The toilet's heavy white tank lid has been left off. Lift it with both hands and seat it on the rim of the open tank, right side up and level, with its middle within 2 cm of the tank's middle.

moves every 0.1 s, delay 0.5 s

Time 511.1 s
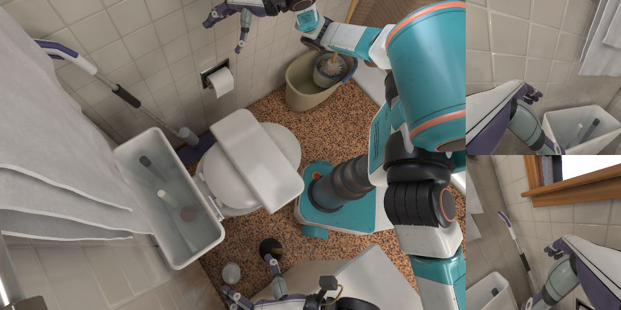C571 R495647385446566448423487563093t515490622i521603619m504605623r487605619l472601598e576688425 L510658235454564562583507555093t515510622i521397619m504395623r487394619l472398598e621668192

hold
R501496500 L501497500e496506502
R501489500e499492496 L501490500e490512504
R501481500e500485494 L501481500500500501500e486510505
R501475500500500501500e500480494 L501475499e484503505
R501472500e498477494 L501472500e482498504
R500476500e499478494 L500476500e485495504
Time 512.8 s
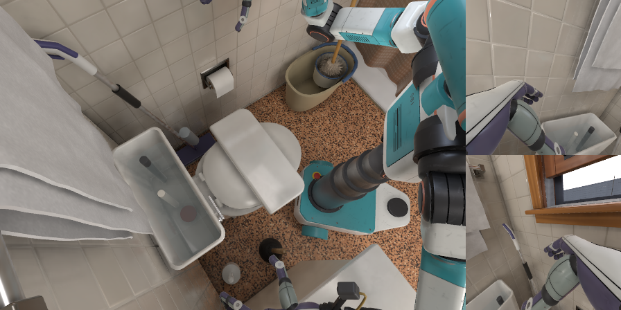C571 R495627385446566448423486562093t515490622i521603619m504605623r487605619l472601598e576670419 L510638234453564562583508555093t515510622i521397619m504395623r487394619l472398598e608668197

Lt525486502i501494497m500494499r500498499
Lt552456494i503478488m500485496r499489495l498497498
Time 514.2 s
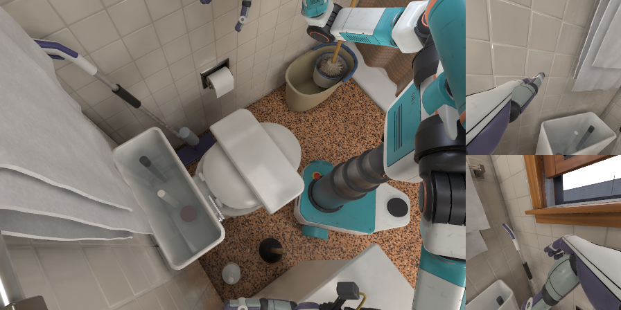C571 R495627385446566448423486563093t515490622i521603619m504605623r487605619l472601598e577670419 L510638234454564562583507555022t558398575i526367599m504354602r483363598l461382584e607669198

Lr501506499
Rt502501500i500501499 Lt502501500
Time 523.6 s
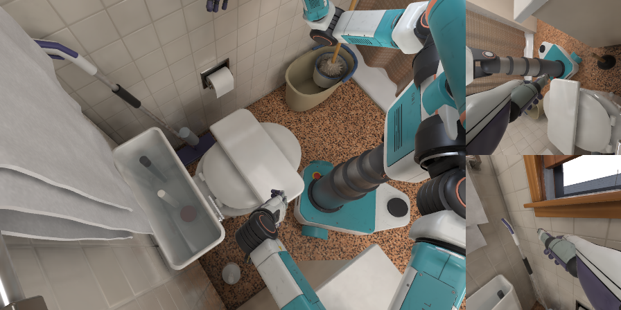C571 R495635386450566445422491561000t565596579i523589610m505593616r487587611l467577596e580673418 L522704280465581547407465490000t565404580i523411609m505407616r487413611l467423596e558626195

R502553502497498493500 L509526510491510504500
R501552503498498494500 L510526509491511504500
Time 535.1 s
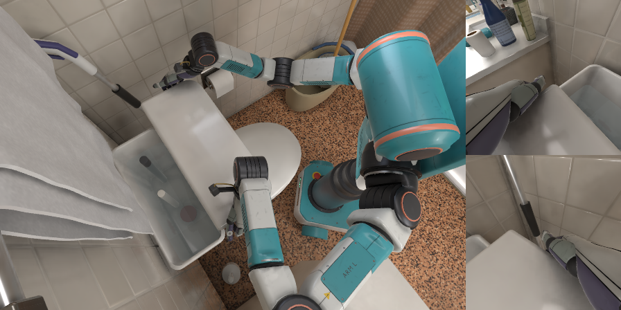C571 R451703367485578440426531560000t554600578i523581608m504566609r488558600l470554590e546704396 L498703271459591511462472588000t554400578i522426607m505438607r489441602l469439593e529637215

R472487469e482473468 L473492471
R472488469e482469468 L474493471
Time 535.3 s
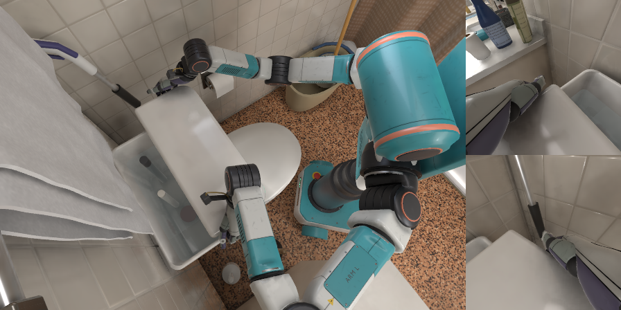C571 R446703362485578440426531560000t554600578i523581608m504566609r488558600l470554590e543700395 L493704265459591511462472588000t554400578i522426607m505438607r489441602l469439593e532638212

R472490469502499502500e483462468 L474494472
R477492473e486462472 L477496475
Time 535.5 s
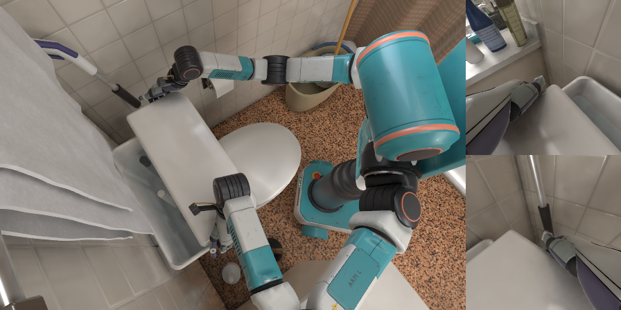C571 R440704356485578440426532560000t554600578i523581608m504566609r488558600l470554590e539696392 L486704259459591511462473588000t554400578i522427607m505438607r489441602l469439593e534640209

R484495480e491468477 L484500482
R491499489e495479485 L491503491
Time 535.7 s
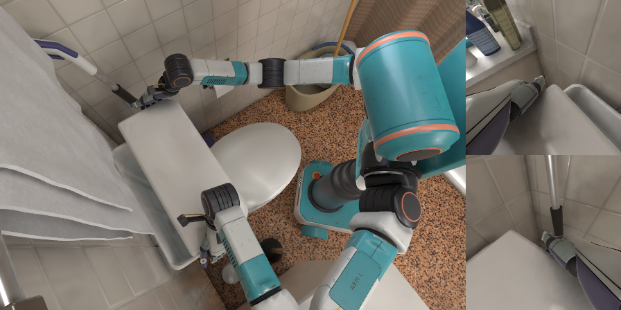C571 R433704349485578440426532560000t554600578i523581608m504566609r488558600l470554590e535691386 L480705253459591511462472588000t554400578i522427607m505438607r489441602l469439593e536641207

R496501496e498491494 L497505498
R499501499e499498500 L501505501
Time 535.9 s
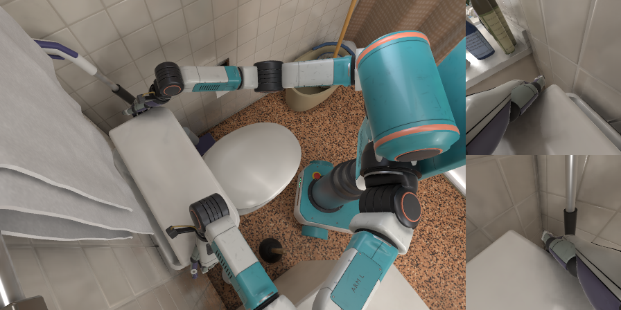C571 R427705343485578440426532559000t554600578i523581608m504566609r488558600l470554590e531685379 L474705247459591511462472588000t554400578i522427607m505438607r489441602l469439593e537642206

R501503499r500499499e500500501 L501503501
R502505499r500499499e500501501 L501502501
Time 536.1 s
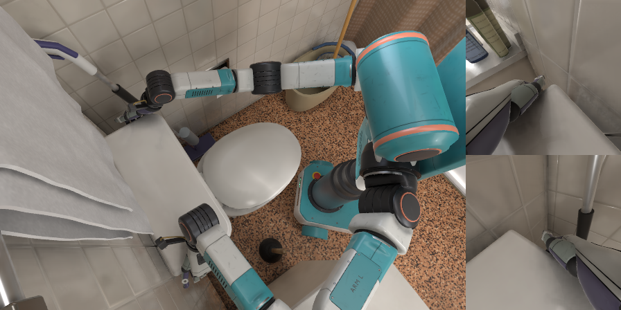C571 R422706337486578440426532559000t554600578i523581608m504566609r488558600l470554590e528678373 L469707241460591511462472588000t554400578i522427607m505438607r489441602l469439593e538643205

R502507499r500499499e501503501 L501500501
R503508499r500499499e500504501 L501497501
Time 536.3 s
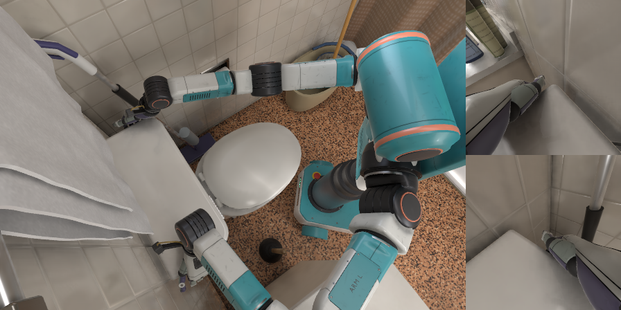C571 R420709336485578440426532559000t554600578i523581608m504566609r488557599l470553590e527674369 L467710239459591511462472588000t554400578i522427607m505438607r489441602l469439593e537643205

Rt501499500e501505502 L501497501
Rt502499500i500498500r500500499
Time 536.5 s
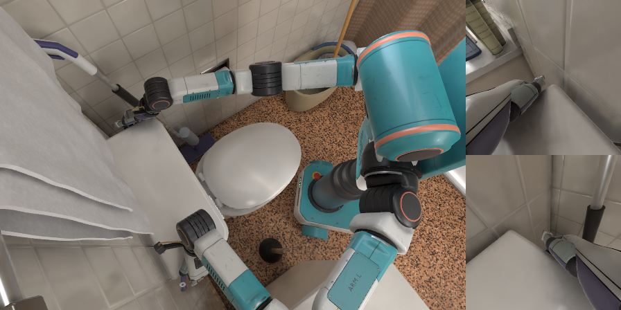C571 R420709336484578440425530559000t554600578i522579608m504564608r488555597l470553589e527673369 L467712239459591511462472588000t554400578i522427607m505438607r489441602l469439593e537644206

Rt503499501
Rt504499501r500499500
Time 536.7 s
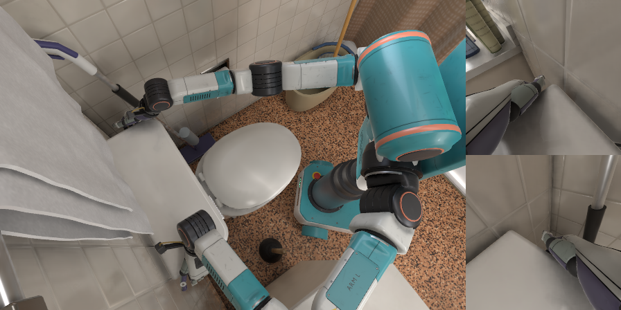C571 R420710336484579440425530559000t554600578i522579607m504563607r488554595l470553589e527673369 L467714239459591511462472588000t554400578i522427607m505438606r489441602l469440592e537645206

R502509500t503499501i500499500m500502501r500501503l500502501 L500502501i500501499m500499501r499499501l501500500
R501510501t504498501i501504501m500510505r500512512l499510505 L501503499t504502501i500494501m500490506r499490505l500494502
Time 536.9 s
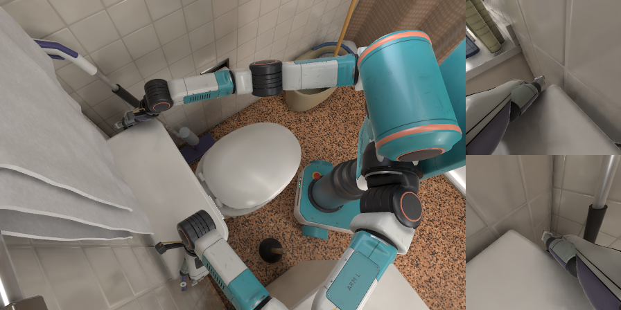C571 R420711336484579441425529559000t554600578i522578607m504563607r488553593l470553589e527672369 L467714239459591511462473588000t554400578i522427607m505438606r489442601l469440592e536645206

R500511503t505497501i501509502m500519509r499522518l498518507e500501502 L503503498t507503501i501487503m500474509r498479509l499491503
R499512505t505497501i501510502m500520507r498532519l497518504e500501504 L504504496i501485503m500477508r499475508l497486503
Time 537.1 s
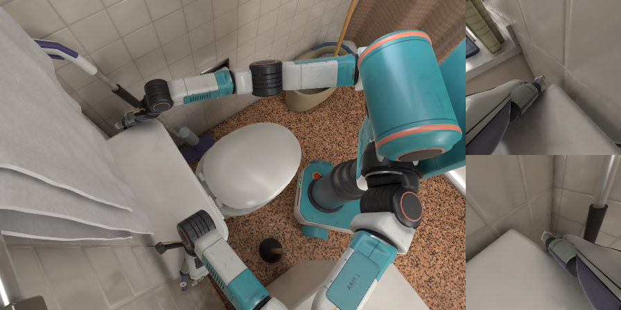C571 R420711336485579441425529559000t555600578i522578608m505563607r488553592l470553589e527672369 L467714239459591510462473588000t554400578i522428607m505438606r489442601l469441592e536645206

R497513506m500519504r498537519l498514502e501502501 L503503496t504502501m500482504l498489502
R496515507m500512501r498542517e500502500 L501502496t505502501m500491501r500491501l499492501
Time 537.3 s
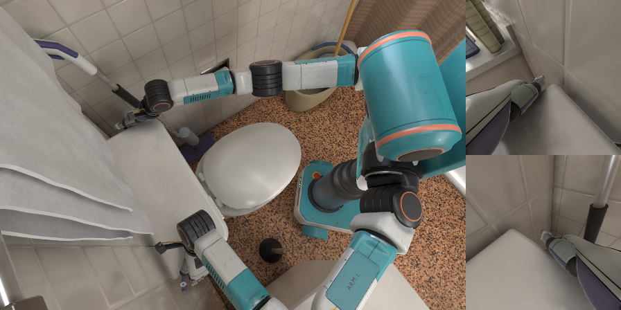C571 R420711336484579441425529559000t558599579i522578608m505563606r488553591l470553589e527672369 L467714239459591510462473588000t554400578i522428607m505438606r489442601l469441592e536645206

R497511509t501500500r498537511e501505507 L502499498t503502501
R502490507r500506501e503505519 L508492501t502501500i500499500
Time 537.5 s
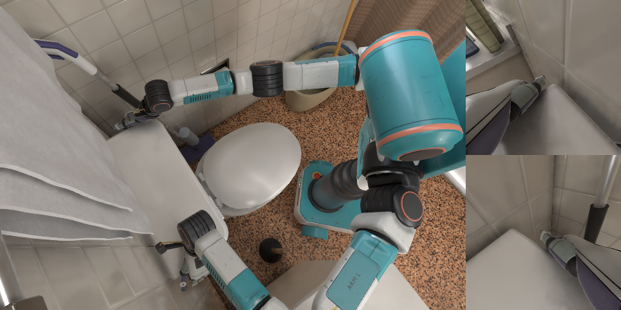C571 R420711336485579441424529559000t560598579i523580608m504569610r488553591l470559592e527672368 L468715239459591510462473588000t557401578i522425607m505432610r488436605l470437593e536645206

R508485508499500502500r500495500e504507529 L512486503499500501500m500499500
R510484509498500502500r500493500 L511482506499500502500
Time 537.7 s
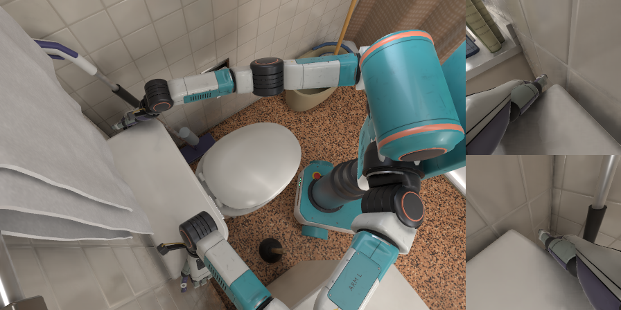C571 R420710336484580441425529559000t563596580i523587610m504583615r488554594l468571595e527670368 L469716238459591510462473588000t561403579i523414609m505414615r487419610l468429595e537646206

R514477510498500503500 L514476508499500502500
R518470513498500503500 L520471511498500503500
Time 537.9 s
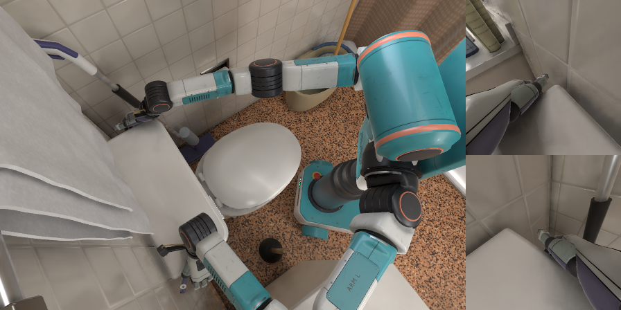C571 R419716338485580441426530560000t564596580i524588610m504591616r486590611l467576596e527670367 L468716238460591510462473589000t564404580i523412609m504409616r487414611l467424596e537646205

R523467517497500504500 L525468515497499504500
R527466520496500505500 L529466517496499505500
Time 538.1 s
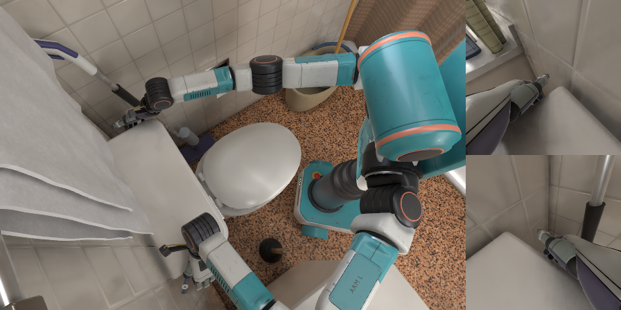C571 R420712339484579441425529560000t565596580i524589610m504592616r486592611l467576596e527671371 L471714238460591510462473589000t564404580i523412609m504408616r487414611l468423596e538646204

R526469519496500505500 L528470516497500505500
R520476515497499504500 L522477512498500504500
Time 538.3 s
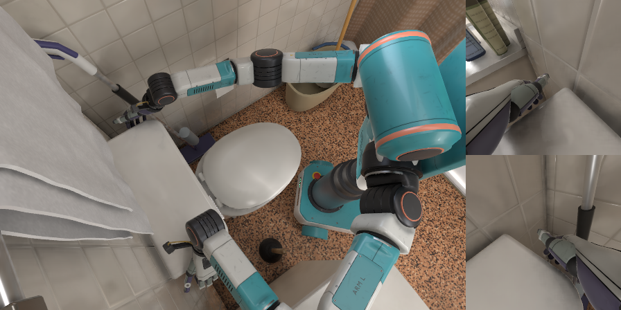C571 R422709341482578440425529559000t564596580i524589610m504592616r486588611l467576596e528673378 L473710239458590509462473589000t565404579i523411609m504408616r487413611l468423596e540645203

R512485509498499502500 L513486507498500502500
R505493504 L505494504
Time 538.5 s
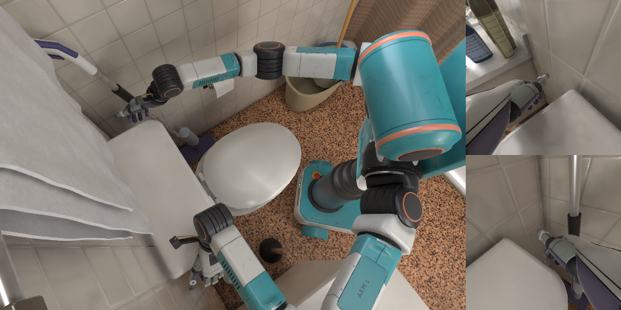C571 R426702344480577439424527559000t564596580i524589610m504592616r486587611l467576596e530675387 L478703242456589508463474589000t565404579i523411609m504408616r487413611l468423596e542644202

hold
hold
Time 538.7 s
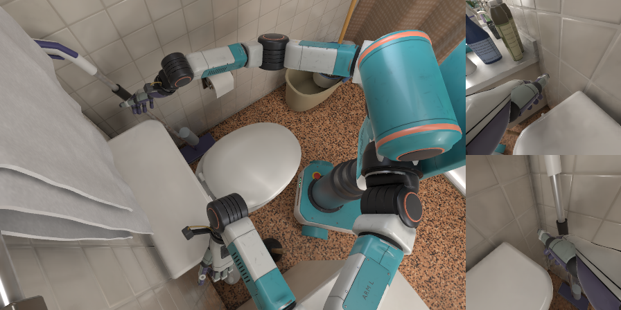C571 R432695349476574437423526559000t564596580i524589610m504592616r486587611l467576596e533677396 L484696246452588505464475590000t565404579i523411609m504408616r487413611l468423596e543642202

hold
hold
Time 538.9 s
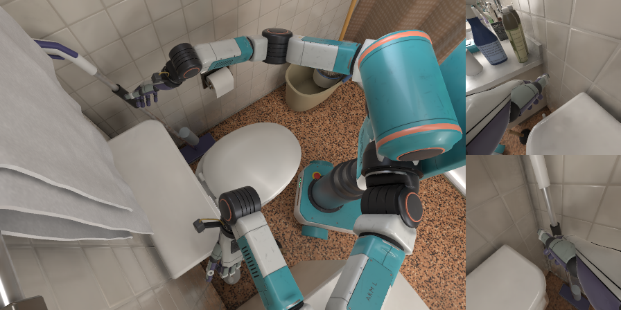C571 R436690351475572436422524558000t564596580i524589610m504592616r486587611l467576596e536678403 L488692248449586504464475590000t565404579i523411609m504408616r487413611l468423596e544641201

hold
hold
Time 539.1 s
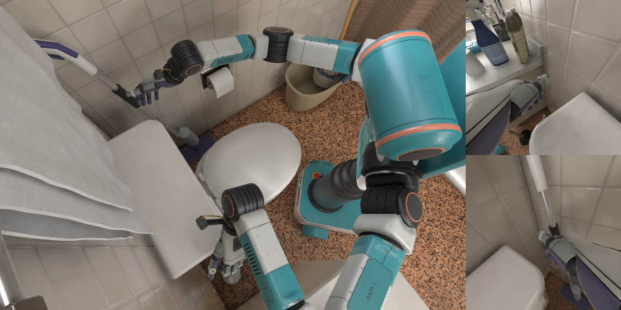C571 R436689352475572435422525558000t564596580i524589610m504592616r486587611l467576596e537678404 L489691248449586503465476590000t565404579i523411609m504408616r487413611l468423596e544641201

hold
hold
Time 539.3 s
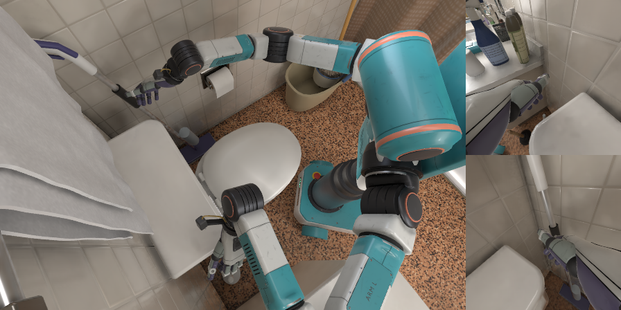C571 R436689352475572435422525558000t564596580i524589610m504592616r486587611l467576596e537678404 L489691248449586503465476590000t565404579i523411609m504408616r487413611l468423596e543641202

hold
hold
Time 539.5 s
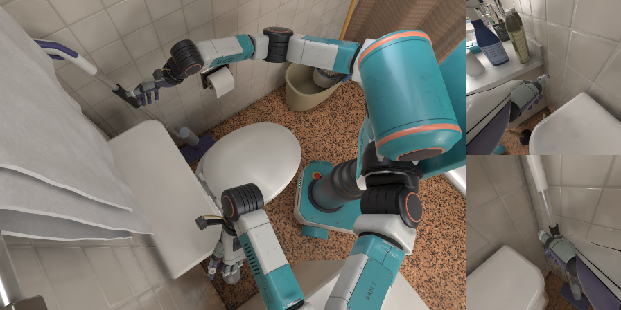C571 R436689352475572435422525558000t564596580i524589610m504592616r486587611l467576596e537678404 L489691248450586503465476590000t565404579i523411609m504408616r487413611l468423596e543641202

hold
hold
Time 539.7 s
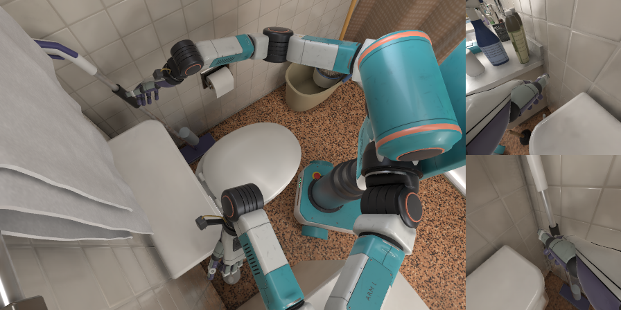C571 R436689352475572435422525558000t564596580i524589610m504592616r486587611l467576596e537678404 L489691248450586503465476590000t565404579i523411609m504408616r487413611l468423596e543641202

done
